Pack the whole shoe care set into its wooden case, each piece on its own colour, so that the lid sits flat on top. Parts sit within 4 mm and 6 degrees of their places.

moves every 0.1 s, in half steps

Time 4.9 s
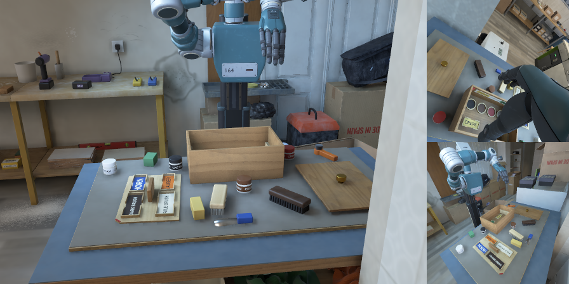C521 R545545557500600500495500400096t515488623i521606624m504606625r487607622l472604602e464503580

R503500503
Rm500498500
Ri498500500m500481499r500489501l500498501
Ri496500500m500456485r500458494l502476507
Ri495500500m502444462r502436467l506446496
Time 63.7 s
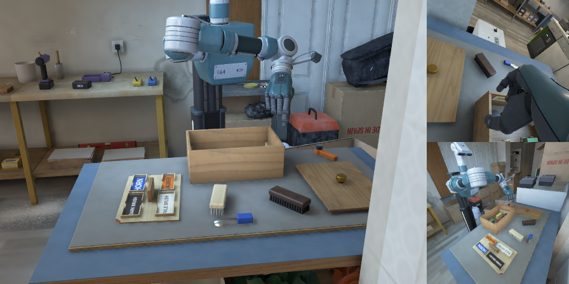C521 R551589538507599492471495405031t515515624i515579625m507544574r490540566l479539559e477526545

hold
R479486496500514500500t500498500i500502500e492474506
R455474492501528501500t500492500i500508500e483442514
R432476483501542501500t500487500i500513500e476428521
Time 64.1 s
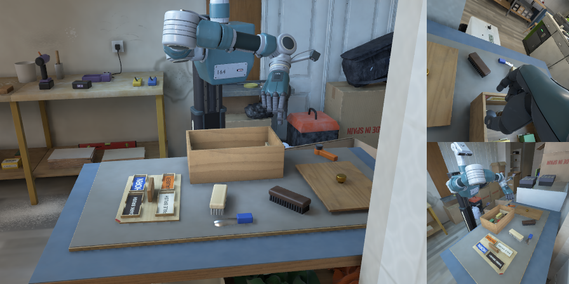C521 R546586537506600492462495408034t515513624i515581625m507544574r490540566l479539559e475521547

R418492475501552501500t500483500i500516500e472448517
R415504469501558501500t500484500i500515500e473466513
R421512469501560501500e479480507
R426514472501562501500e479496502
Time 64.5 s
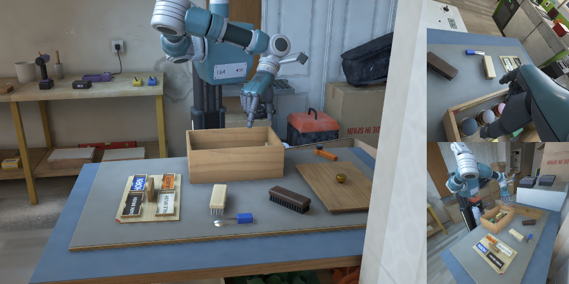C521 R529586531502600492429496430063t515494624i514600625m507544574r490540566l479539559e469512550

R431514473501562501500
R432516475503560500500e477508497
R432516475503562500500e482498501
R433514476503562500500e480504500
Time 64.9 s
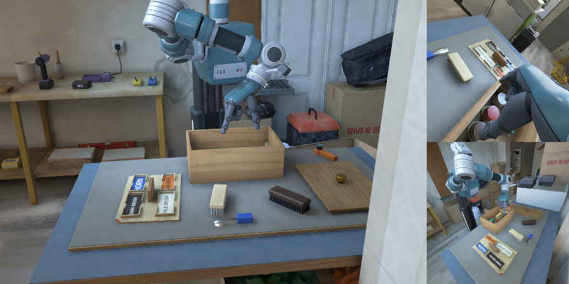C521 R514590525499600493405497468065t515493624i514601625m507544574r490540566l479539559e465513549

R435512475501562501500
R435514475503560500500
R436514476501560499500
R436516476501562499500
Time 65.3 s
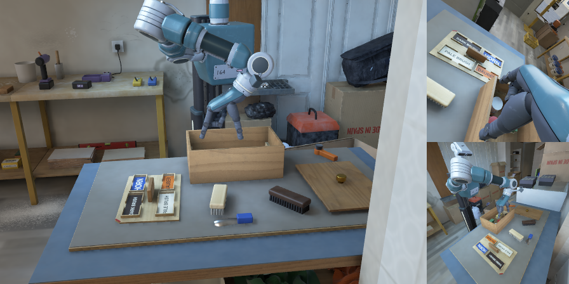C521 R500593519497600496401498511065t515493624i514601625m507544574r490540566l479539559e458517548

R436514476501562499500
R435514478501562499500
R433514476501560499500
R433514476500560500500
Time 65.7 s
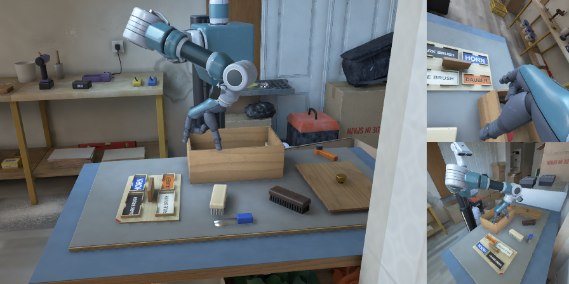C521 R486596514497600499416498554065t515493624i514601625m507544574r490540566l479539559e450522548

R432514475500560500500e470522502
R431514473500560497500e465530502
R428516473500560497500
R425522473499560499500
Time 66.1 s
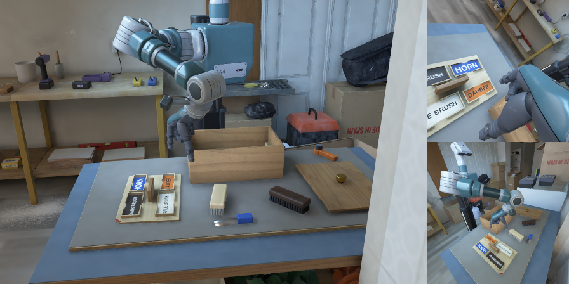C521 R471600508498600500447499585065t515493624i514601625m507544574r490540566l479539559e442528548

R425526473499558499500
R429536478499554499500
R436544482499548499500
R455548489499538499500
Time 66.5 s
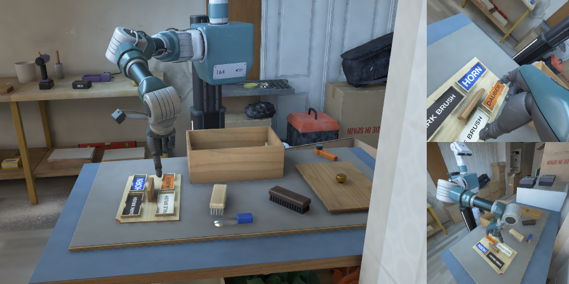C521 R456607502499600501483499599065t515493624i514601625m507544574r490540566l479539559e437536549

R473542496499528499500
R490526501
R499508504
hold
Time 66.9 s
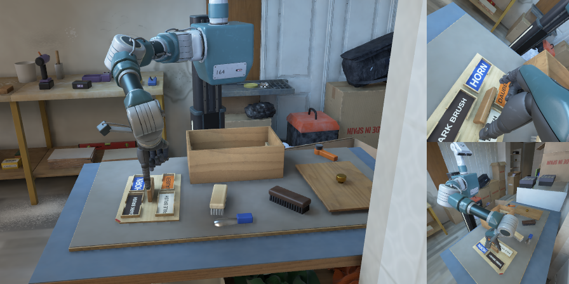C521 R452614501500600501496499600065t515493624i514601625m507544574r490540566l479539559e436540549

hold
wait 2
R501498504500502500500
hold
hold
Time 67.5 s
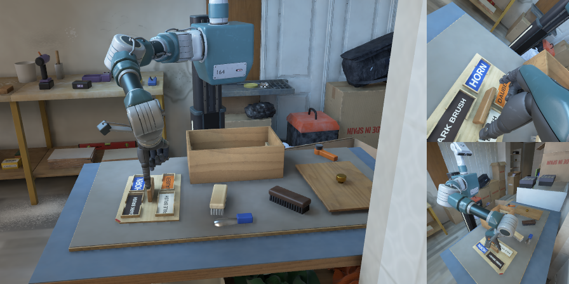C521 R452613502500600500497500600065t515493624i514601625m507544574r490540566l479539559e436540549

hold
R500512506t500505500i500497500
R501528507499498501500
R501532507i500497500
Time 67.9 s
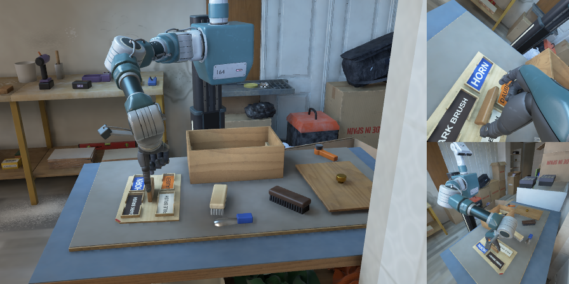C521 R452617502499600500496500600058t515497625i515597625m507544574r490540566l479539559e436541549

R501528504t500504500i500496500
R503518503t500504500i500495500
R503512503t500504500
Rt500504500i500496500
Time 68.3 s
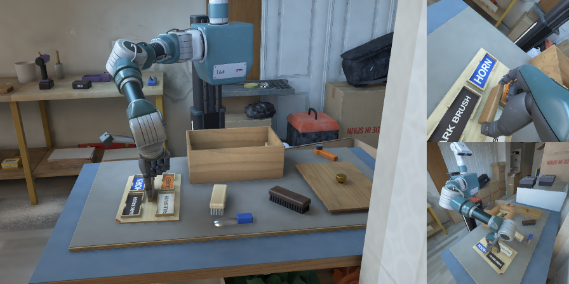C521 R452621502499600500496500600053t515501624i515594625m507544574r490540566l479539559e437543549

Rt500506501i500494501
Rt501518501i501482501m500500497r500500498l500500498
Rt501530498i502470499r500500497l501500497
R501496504t502533497i503467498m500500497
R500480508500494500500i503467497m500500497r500500497l501501497
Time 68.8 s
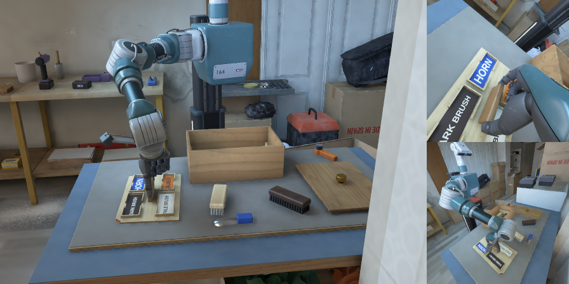C521 R453621502499600500496500600050t515503625i515592626m507544571r490540564l479539557e437543549

R500460511500488500500m500500497r500500497
R501436516500480500500t501532497m500500497l500500498
R501422518500474500500m500500497r500500497l500500498e485454513
R501416518500468500500e487450513
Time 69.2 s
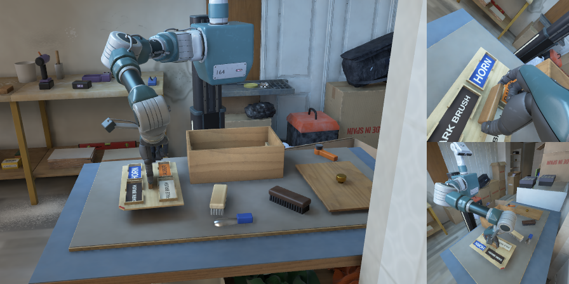C521 R453610504500600500482500598050t515503625i516592626m507544568r490540561l479540554e433536551

R501416518500466500500m500500497r500501497l500501498
R509422520500464500500
R516428524500462500500t502532497m500500497r500501498l500501498
R528442531501462501500
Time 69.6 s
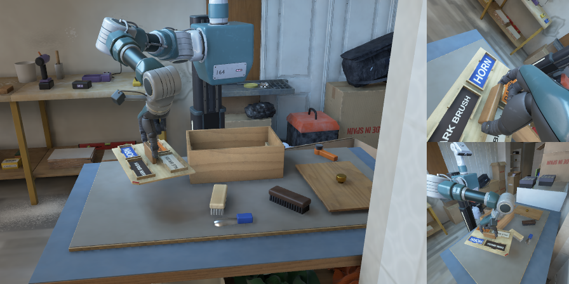C521 R454594508500600500457500591050t515503625i516592626m507544565r490541558l479541552e429527554

R543458537500464503500
R554474539500462500500m500501499r499501499l500501499
R558484541500462500500
R558492541500462500500e518482496
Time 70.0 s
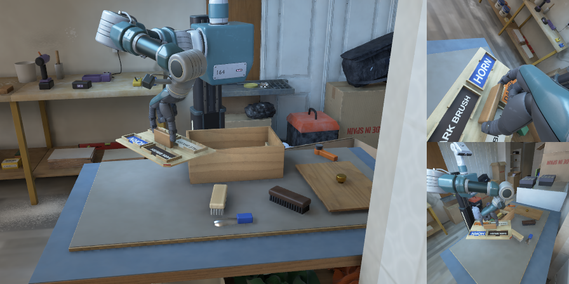C521 R464588515500600500434500576050t515503625i516592626m507545563r490541557l478542551e430522555

R560496539500462500500r500502499
R560496539500462500500
R560496539500464500500
R560496539500464500500
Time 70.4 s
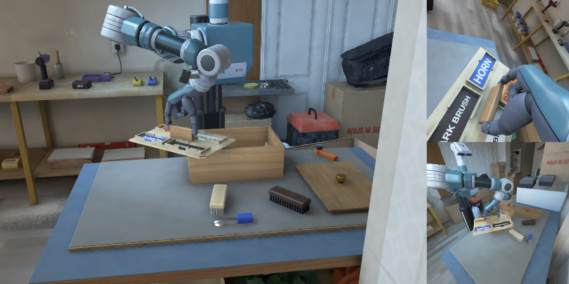C521 R476587523500600499416500555050t515503625i516592626m507545563r490543556l478542551e435519554

R561498541500462500500
R561498541501462499500
R562498542503462500500e541486490
R564496544500464500500e549476493
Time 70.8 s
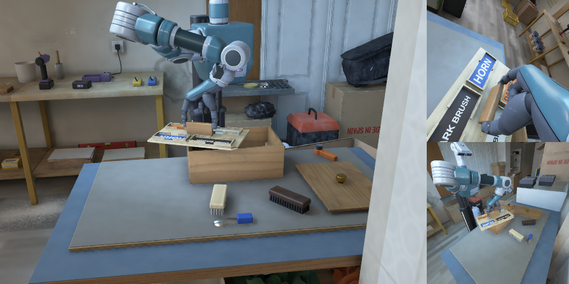C521 R489587531500600500405500530050t515503625i516592626m507545563r490543556l478542551e442517552

R567498544500464500500e558462498
R567500544500466500500t503532497i501467497e561468498
R567502544500468500500
R560506539500472500500
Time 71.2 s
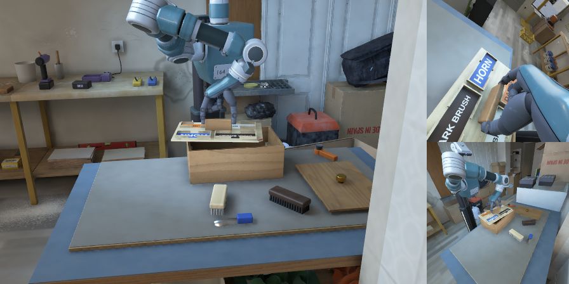C521 R503587540500600499400500505050t516503625i514591626m507545563r490543556l478542551e455511551

R552510535501476499500
R540514528501482499500
R527516521500488500500
R514512511500494500500
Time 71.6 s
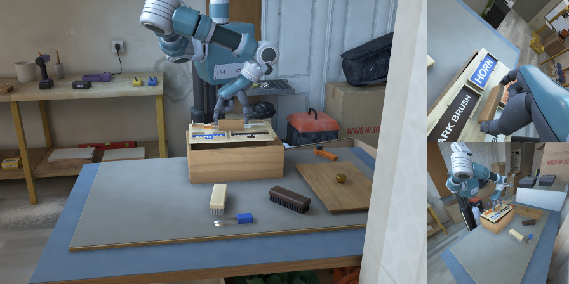C521 R511590545500600500400500492050t517503625i514591626m507545563r490543556l478542551e463511550

hold
Rt500532496
hold
hold
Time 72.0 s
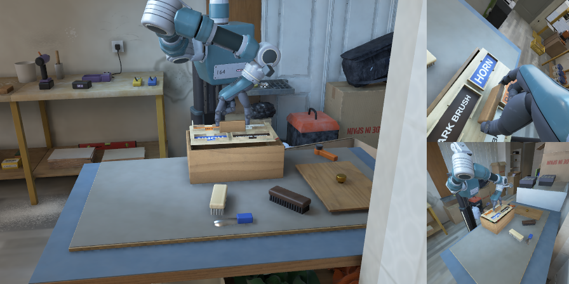C521 R512591545500600500400500491050t516503625i514591626m507545563r490543556l478542551e464512550

R500502503500496500500
R500506503500494500500
R500508503500494500500
R501508501
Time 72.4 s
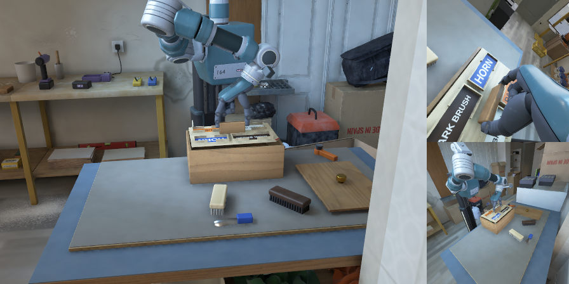C521 R511593545500600500401500487050t516503624i514591626m507545563r490543556l478542551e464512549

R503510503500500500500t500532497i504467497
R503510503
R500508503
R500508503
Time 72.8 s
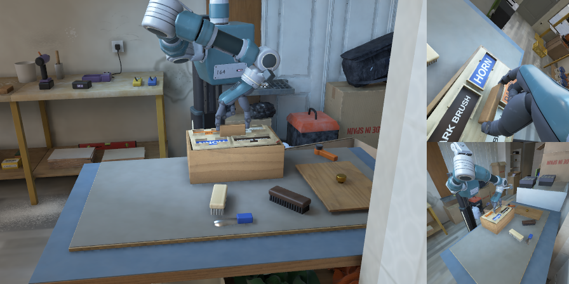C521 R512595545500600500401500487050t515503624i515591626m507545563r490543556l478542551e464514549

R500512503
R501498501
hold
hold
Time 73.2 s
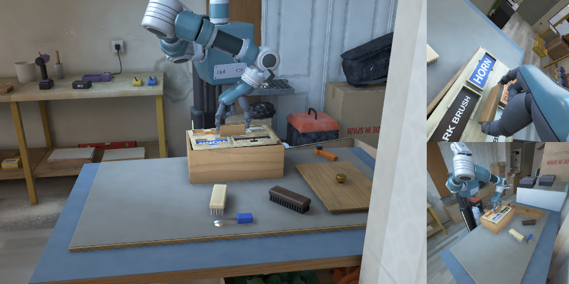C521 R512595545500600500401500487050t515503624i516591626m507545563r490543556l478542551e464514549

hold
hold
hold
R501492504
R501486504
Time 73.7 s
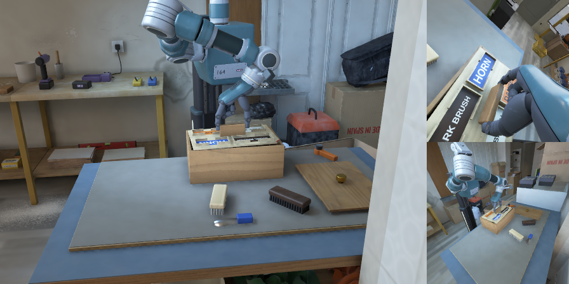C521 R512594545500600501401500487050t514503624i516591626m507545563r490543556l478542551e464514549

R501486504500506500500
R503490506500510500500
R501494504t503533497i501468497
R501496504
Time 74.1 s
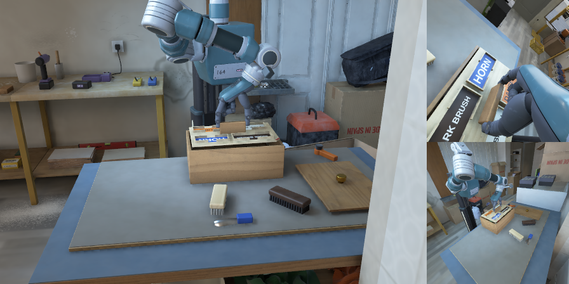C521 R512592546500600501400500492050t515503624i515591626m507545563r490543556l478542551e464513549

hold
hold
R501500501
R501504501
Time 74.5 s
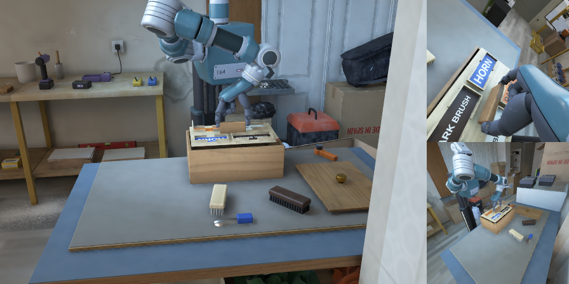C521 R512592546500600501400500492050t515503625i515591626m507545563r490543556l478542551e464513549

R501508501
R501510501
R500510503
R500510503
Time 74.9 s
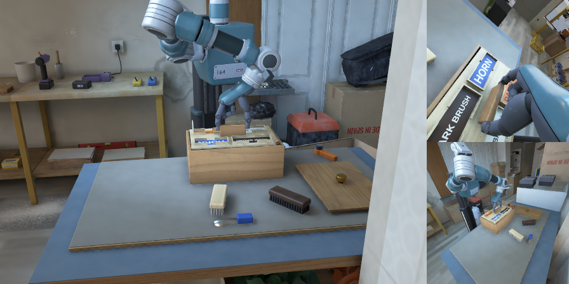C521 R512595545500600501400500492050t515503625i515591626m507545563r490543556l478542551e464514549

R501510504
R503510503
R501510501497500500500
R500510503
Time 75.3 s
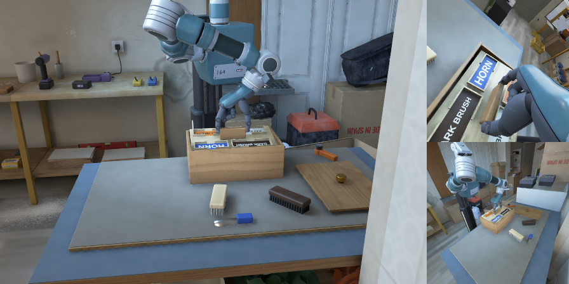C521 R512597545500600500400500492050t515503625i515591626m507545563r490543556l478542551e465515548

R500510503
R501510504
R503510503
R501510504
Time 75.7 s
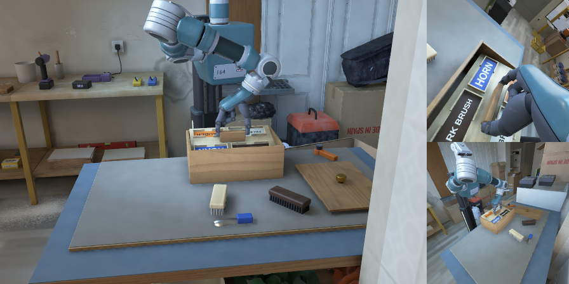C521 R512600545500600500400500492050t515503625i515591626m507545563r490543556l478542551e465517548

R500510503
R500510503
R501510501
R501510501
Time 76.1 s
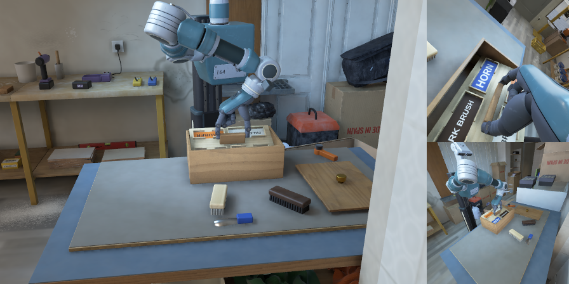C521 R512602545500600500400500492050t515503625i514591626m507545563r490543556l478542551e466518547

R500512503
R500498503
hold
hold
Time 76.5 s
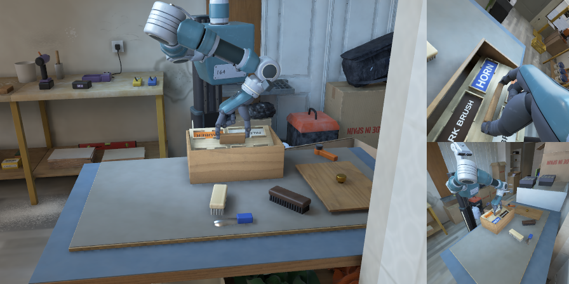C521 R512602545500600500400500492050t515503625i514591626m507545563r490543556l478542551e466518547

R501498504
hold
Rt501533497
R501486504
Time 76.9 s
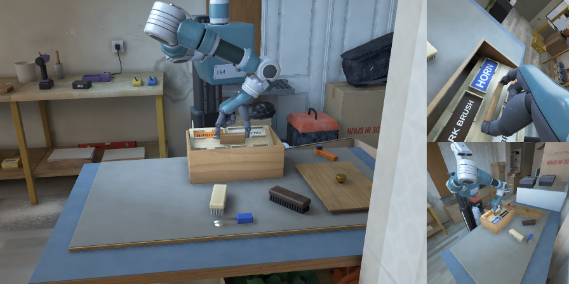C521 R512602545500600500400500492051t515503625i515591626m507545563r490543556l478542551e466518547

R501462504
R500450506483500497500
R501456513446498495500
R500472517433496493500
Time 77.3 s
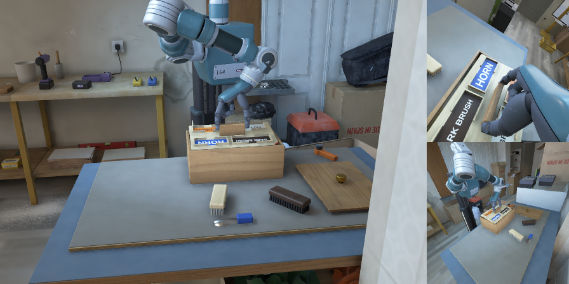C521 R511593546503597476400501491051t515503625i515591626m507545563r490543556l478542551e465512550

R501486513458498495500
R501496504487500499500
hold
hold
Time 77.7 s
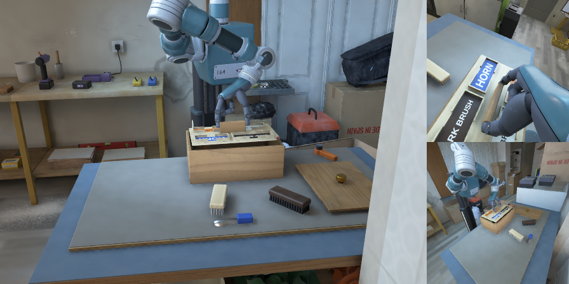C521 R512592546504594466401501490051t515503625i515591626m507545563r490543556l478542551e468509551

hold
hold
R501502501504500501500
R501504501507502501500
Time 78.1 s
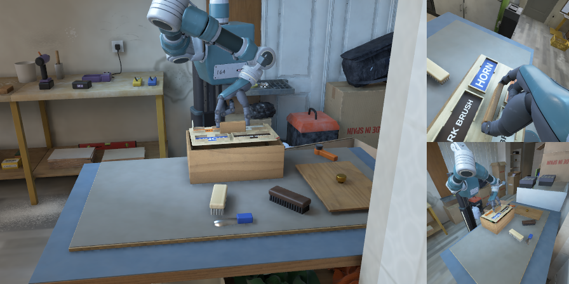C521 R512593546504595468400501490051t515503625i515591626m507545563r490543556l478542551e468509551

R501508501
R501508501501500501500
R500510503
R501510504
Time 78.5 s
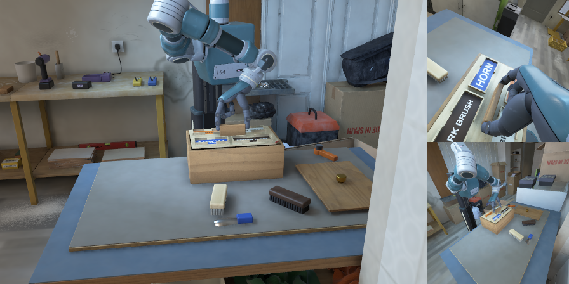C521 R512595546503595469400500491051t515503625i515591626m507545563r490543556l478542551e468511550

R501510504
R501508501
R501508501
R501508504
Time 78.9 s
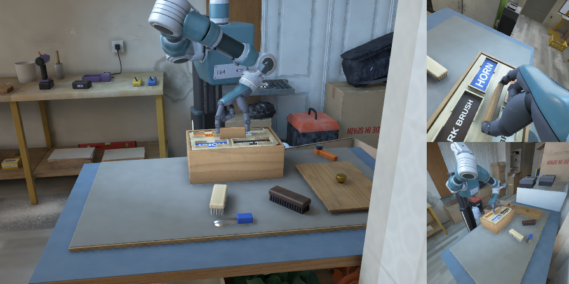C521 R512597546503595469400500491051t515503625i515591626m507545563r490543556l478542551e469512549

R501510504
R500510503
R501510501
R501508504
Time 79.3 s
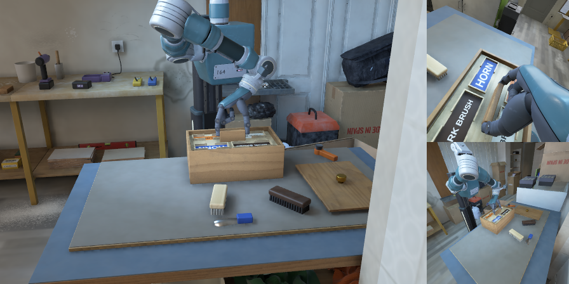C521 R512600546503595469400500491051t515503625i515591626m507545563r490543556l478542551e470514549

R501510504
R500510503
R501510501
R501508501e506500500
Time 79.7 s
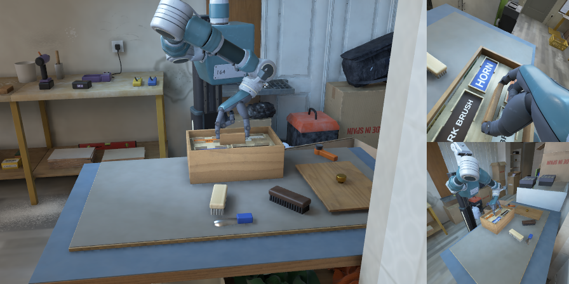C521 R512602546503595469400500491051t515503625i515591626m507545563r490543556l478542551e471515548

R501508504
R501508504
R501510504
R501510501
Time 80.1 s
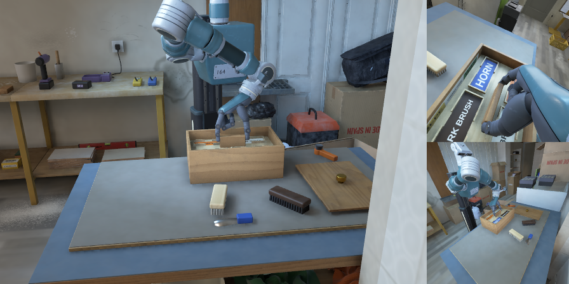C521 R512604546503595469400500491051t515503625i515591626m507545563r490543556l478542551e472516548

R501510501
R500508503
R501508504
R501508504
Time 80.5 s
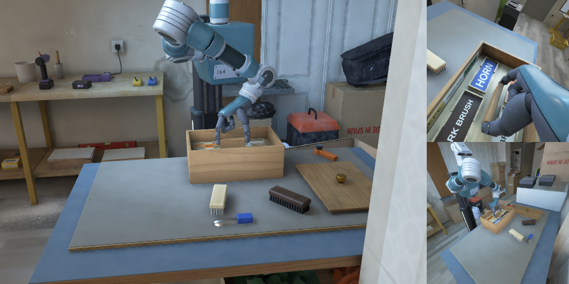C521 R512606546503595469400500491051t515503625i515591626m507545563r490543556l478542551e472517548

R501510501
R500510503
R500510503
R501508504
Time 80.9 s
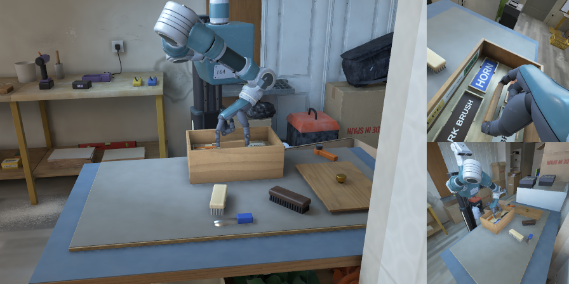C521 R512608546503595469400500490051t515503625i515591626m507545563r490543556l478542551e473519547

hold
R501498501t500533497
hold
hold
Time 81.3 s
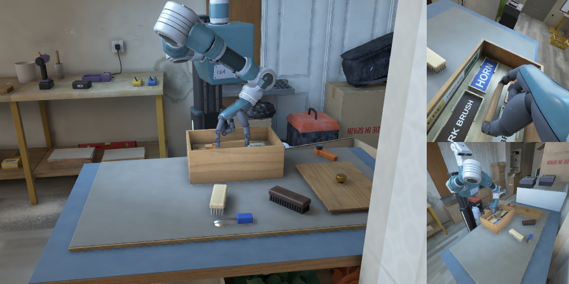C521 R512608546503595469400500491051t514503624i515591626m507545563r490543556l478542551e473519547

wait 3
Rt500520500i501480500
R500498503t500503500i500497500
Rt500499500i500501500
R500500503t500499500i500502500
Rt500499500i500502500
R500494503t500498500i500502500
